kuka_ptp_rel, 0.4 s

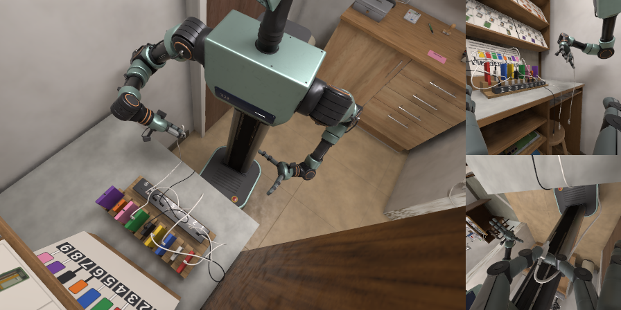R joints -10 48 134 96 -102 149, 250 -190 1058, -34 60 -73, -33 -80 -50, 47, tips 0 -9 143, 12 104 128, -12 6 143. L joints -54 22 95 147 -76 -60, 165 170 947, 56 -80 20, -81 -58 -5, 126, tips 0 96 132, 12 -103 128, -12 -103 128. Torso joints 807. Base. Camera 596 125 1848, -43 -11 -90, -47 88 12

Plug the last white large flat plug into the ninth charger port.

R: PTP_REL {A1 -0.25, A2 -3.92, A3 -5.33, A4 -16.05, A5 11.21, A6 7.77}
R: GRIP(32.6)
L: PTP_REL {A1 0.01, A2 -0.03, A3 0.05, A4 -0.06, A5 0.07, A6 0.04}
